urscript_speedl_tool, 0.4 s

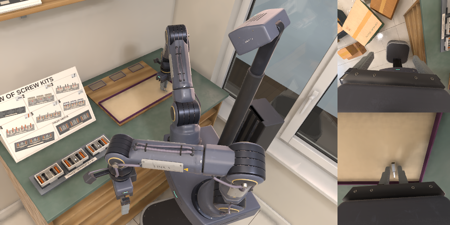R 113 1101 1295, 0 100 0, 64 0 77, 21. L -46 816 429, 0 100 0, -35 0 94, 110. Base. Camera 1135, 9 71 70, 99 -13 0

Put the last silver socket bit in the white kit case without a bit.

speedl(in_tool([0.000, -0.001, 0.018, 0.00, 0.00, 0.00]), a=5) # right
rq_move(206) # right
speedl(in_tool([0.000, 0.000, 0.000, 0.00, 0.00, 0.00]), a=5) # left
rq_move(0) # left
set_base([0.000, 0.000, 0.000])
